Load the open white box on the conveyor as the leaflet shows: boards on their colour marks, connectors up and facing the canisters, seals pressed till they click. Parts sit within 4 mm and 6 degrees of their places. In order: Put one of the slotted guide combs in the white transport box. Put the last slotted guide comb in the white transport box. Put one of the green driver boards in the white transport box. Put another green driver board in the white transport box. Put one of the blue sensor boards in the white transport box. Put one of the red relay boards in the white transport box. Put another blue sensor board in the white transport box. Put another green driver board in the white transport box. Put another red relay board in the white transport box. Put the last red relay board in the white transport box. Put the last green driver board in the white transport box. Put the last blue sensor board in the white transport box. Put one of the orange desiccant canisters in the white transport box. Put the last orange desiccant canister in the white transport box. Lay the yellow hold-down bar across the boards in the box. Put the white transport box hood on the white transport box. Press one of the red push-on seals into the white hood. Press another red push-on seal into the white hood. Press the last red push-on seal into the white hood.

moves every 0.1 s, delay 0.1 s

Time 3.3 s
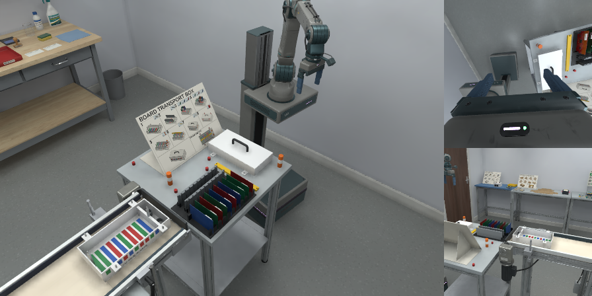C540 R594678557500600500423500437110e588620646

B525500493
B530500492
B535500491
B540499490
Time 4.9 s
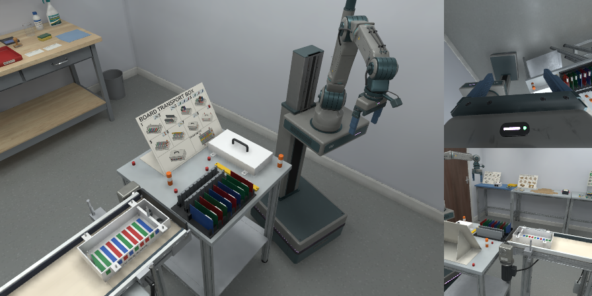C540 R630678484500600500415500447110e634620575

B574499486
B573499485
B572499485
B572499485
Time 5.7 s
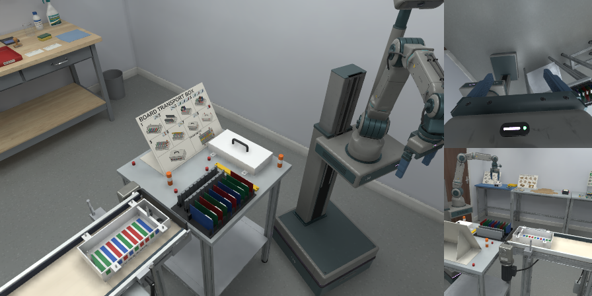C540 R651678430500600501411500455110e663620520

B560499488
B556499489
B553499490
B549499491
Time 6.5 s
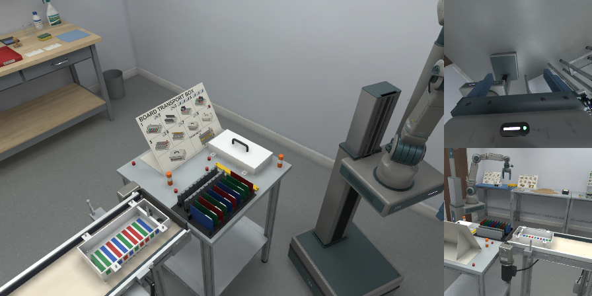C540 R663678389500600501408500461110e682620475

B524500494
B519500496
B513500497
B507500498
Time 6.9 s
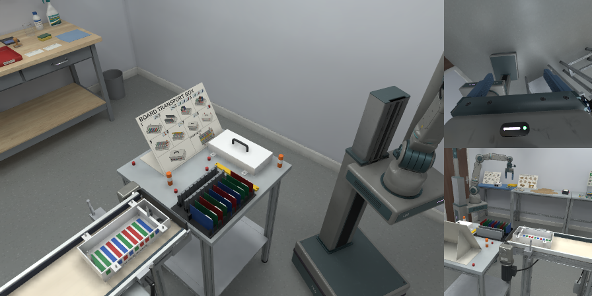C540 R664678382500600501407500462110e684620468

hold
B501500496
B504500492
B507500487
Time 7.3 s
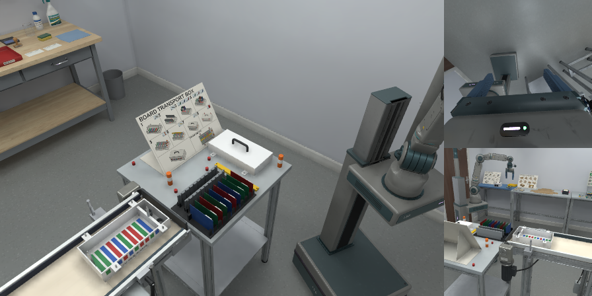C540 R664678381500600500407500463110e685620466

B509500483
B511500480
B513499476
B515499472
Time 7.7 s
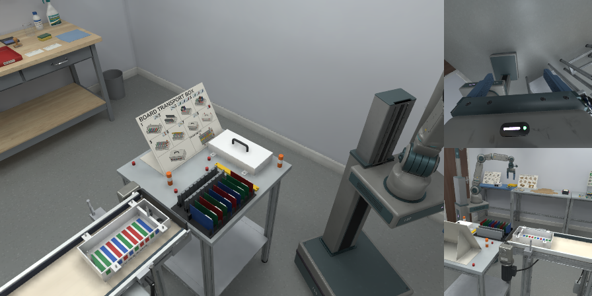C540 R659678378500600500405500468110e684620463

B518499468
R499500500 B520499465
B522499461
B524499457
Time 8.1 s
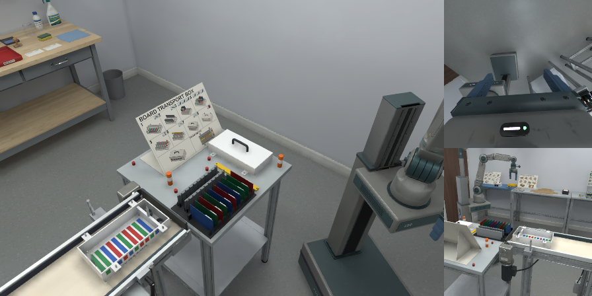C540 R649678374500600501403500478110e683620456

B526499453
B528499450
B530498447
B532498443
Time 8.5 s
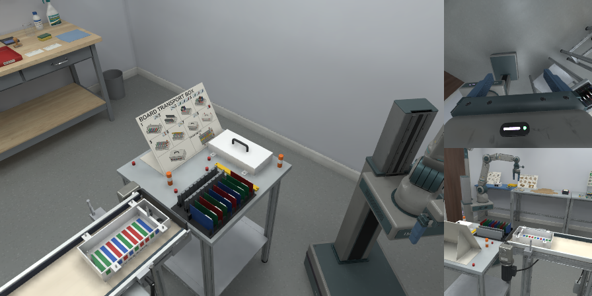C540 R632678369500600501400500495110e680620444

R499500500 B533498440
B535498438
B537497434
B538497431
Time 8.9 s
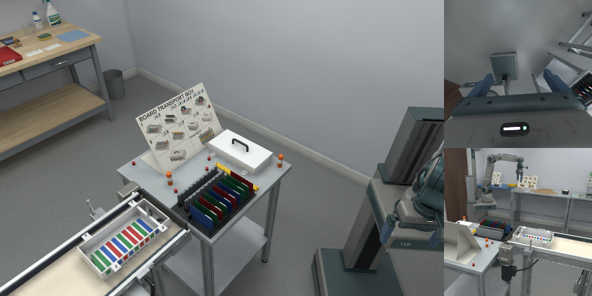C540 R615678367500600501401500511110e675620434

B539497429
B540497428
B542497425
B543496423
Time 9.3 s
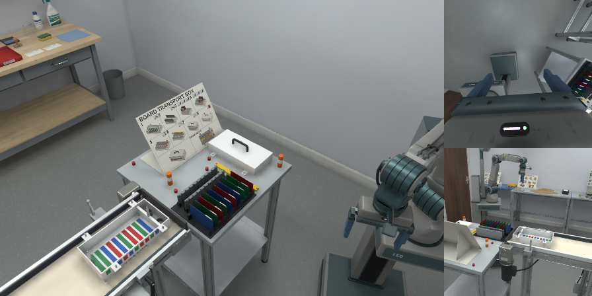C540 R593678370500600501406500533110e666620422

B544496421
B544496420
B545496420
B546496418
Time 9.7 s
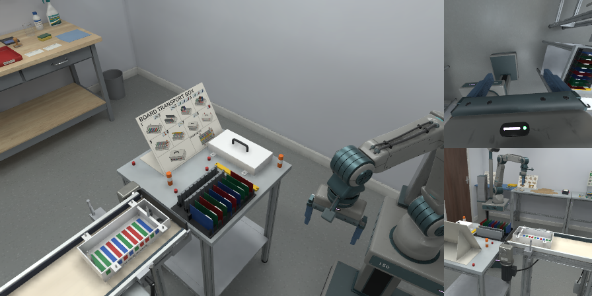C540 R568678378500600500417500555110e653620410

B547496417
B547496416
R500500501 B547495414
B547495414
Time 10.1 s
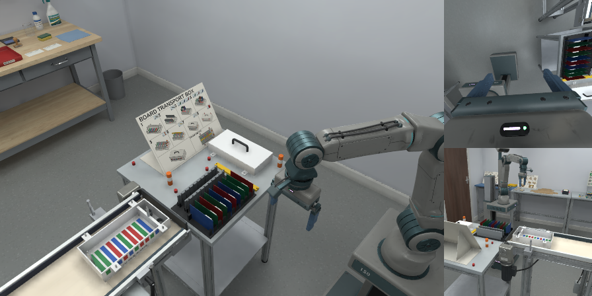C540 R546678392500600500433500575110e636620402

B547495416
B547495417
B547495417
B547495418
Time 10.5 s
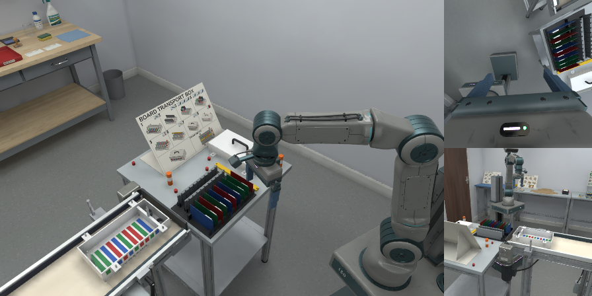C540 R528678413501600500456500590110e617620399

B546496420
B546496420
B545496421
B544496422
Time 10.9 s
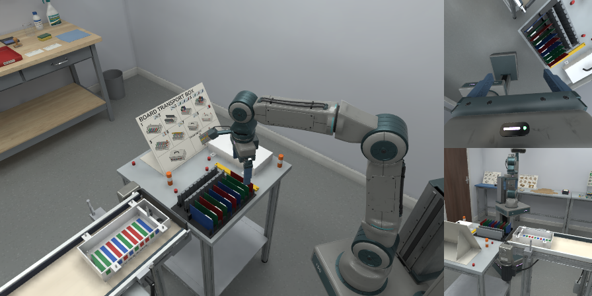C540 R516678437501600500481500598110e598620400

B543496425
B543496427
B542496429
B540497432
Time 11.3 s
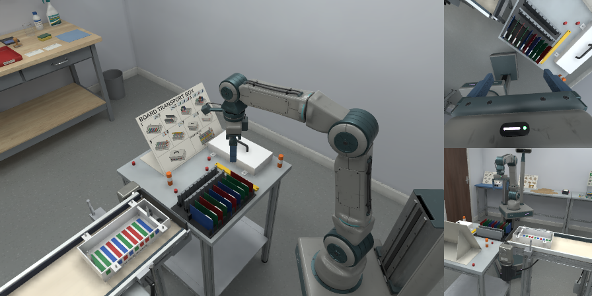C540 R511678462501600500506500600110e582620406

B539497434
B538497436
B536497438
B535498443
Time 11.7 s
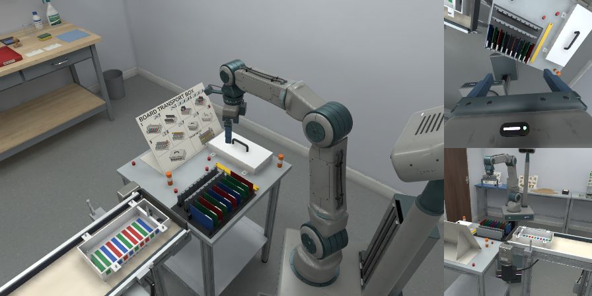C540 R512678485501600500528500596110e568620415

B533498446
B532498448
R500500500 B530498450
R500500500 B528499455
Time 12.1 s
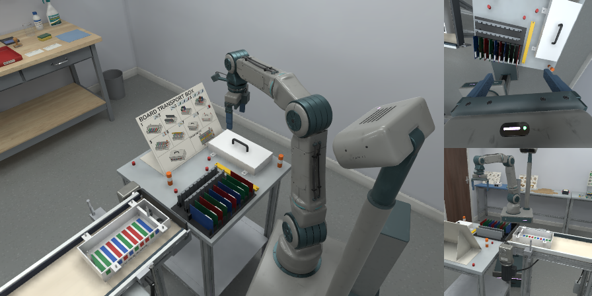C540 R517678504501600500545500589110e558620424

B526499458
B524499461
R500500500 B522499463
B520499467
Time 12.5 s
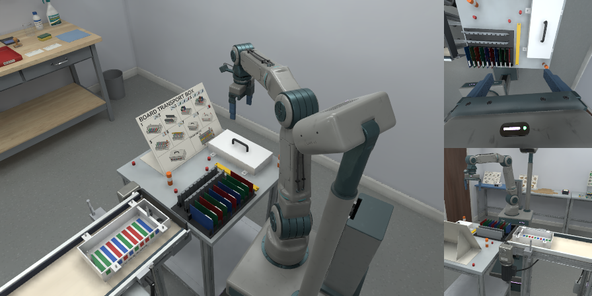C540 R522678517500600500557500582110e552620433

B518499470
B516500474
B514500477
B512500480
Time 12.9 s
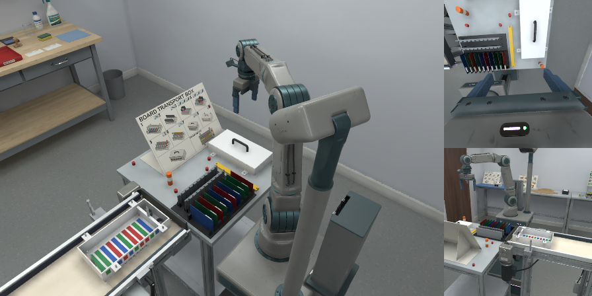C540 R526678526500600500564500576110e548620440

B510500482
R499500500 B507500486
B505500489
B502500493
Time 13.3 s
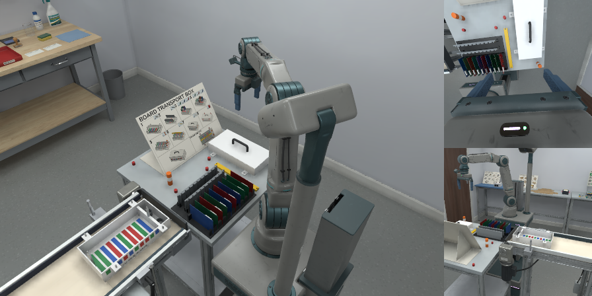C540 R528679530500600500568500573110e546620443

hold
hold
hold
R500500500
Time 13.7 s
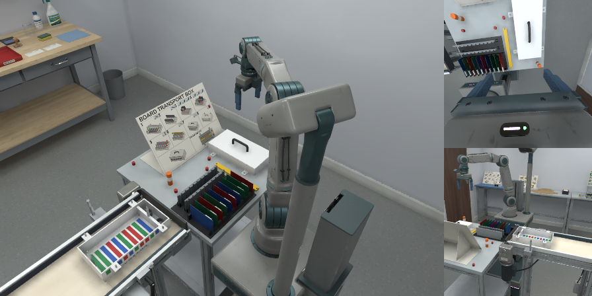C540 R529678530500600500568500573110e546620444

hold
hold
hold
hold
hold
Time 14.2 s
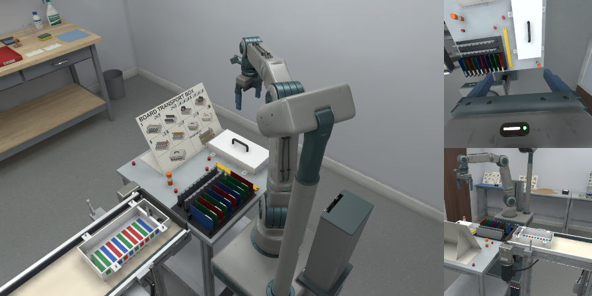C540 R529678530500600500569500573110e546620444

R498502500500501500500
R494506499500504500500
R489510498500506500500
R485513497500509500500
R481517495500512501500
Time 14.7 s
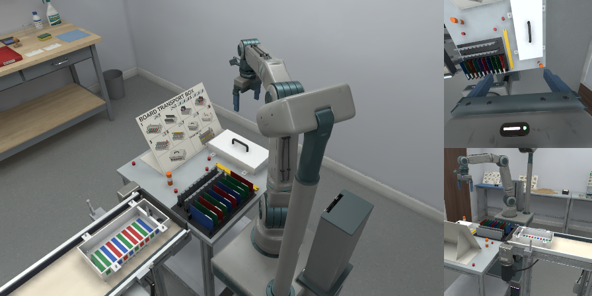C540 R527681530500600500572500569110e546620444

R478522494499514501500e492500500
R475525491499516500500e490500500
R472528489500518500500e490500498
R471530486500521500500e491501498
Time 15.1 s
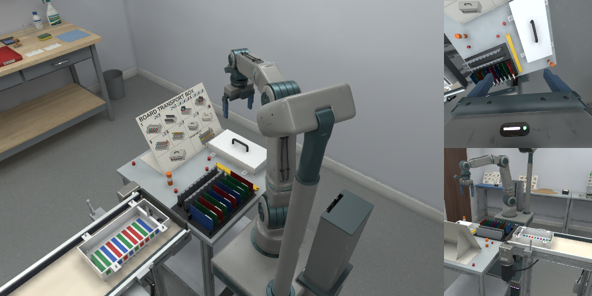C540 R516692527500600499587501549110e542620444

R470531482499522500500e490501498
R471532480499523500500e490500497
R472533477500524501500e490500495
R474533475500525500500e490500494
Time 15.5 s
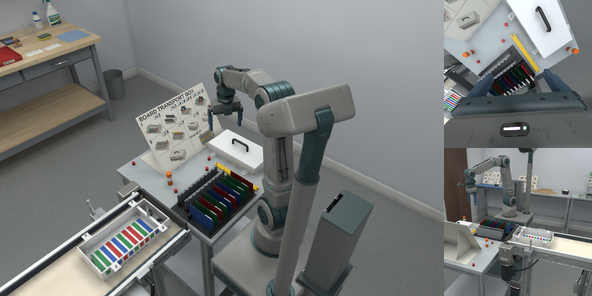C540 R503706519500600498598500517110e538620443

R476532473500525500500e490500495
R478531472500524500500e490500494
R482529472500524500500e490500493
R485526472500523500500e491500493
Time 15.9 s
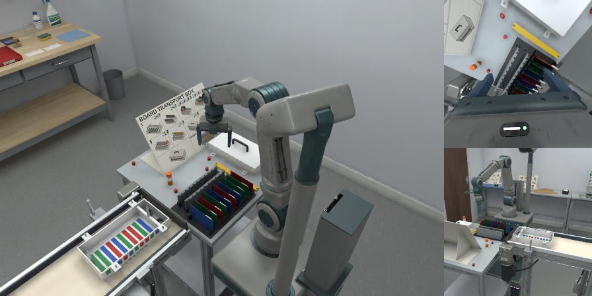C540 R494718508500600499599500485110e534620441

R488524473500521500500e493500493
R490522475500520500500e494500494
R493519477500518500500e495500494
R495516480500515500500e495500494
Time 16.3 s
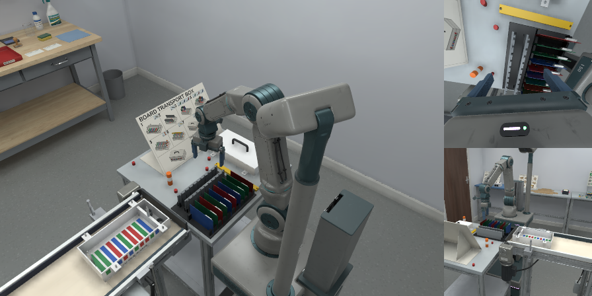C540 R488729497500600499588500453110e530620438

R497513483500513500500
R498510487500510500500
R498507491500507500500
R499504495500504500500
